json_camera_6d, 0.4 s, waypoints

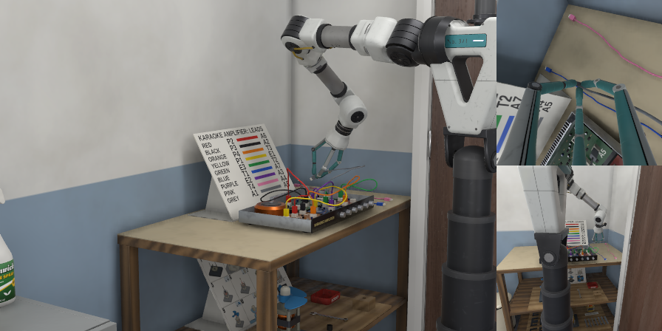R 248 33 2635, -37 75 54, 69 62 -38, 7, tips 0 -13 199, 7 6 198, -6 4 197. Base. Camera 1345, 0 -99 -15
{"arm": {"position": [0.248, 0.033, 2.635], "rotation": [0.622, -0.234, 0.747, 0.690, 0.616, -0.380], "gripper": 0.007, "thumb": [0.000, -0.013, 0.199], "index": [0.007, 0.006, 0.198], "middle": [-0.006, 0.004, 0.197]}, "base": [0.000, 0.000, 0.000]}

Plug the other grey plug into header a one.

{"arm": {"position": [0.265, 0.083, 2.691], "rotation": [0.630, -0.245, 0.737, 0.693, 0.605, -0.391], "gripper": 0.000, "thumb": [0.000, -0.008, 0.197], "index": [0.002, 0.001, 0.196], "middle": [-0.002, 0.002, 0.196]}, "base": [0.000, 0.000, 0.000]}
